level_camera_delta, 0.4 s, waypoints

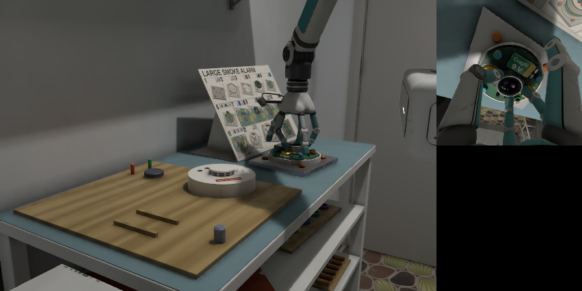R 221 265 1130, 0 100 0, 91 0 42, 45, tips 0 -30 146, 90 -29 145, 18 25 146, -18 25 146, -90 -29 145. Base. Camera 326, 0 23 97, 100 0 0

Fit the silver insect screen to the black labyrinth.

R500504499500500500504t500498500i500500500m502502500r498502500l500500500 B500500500
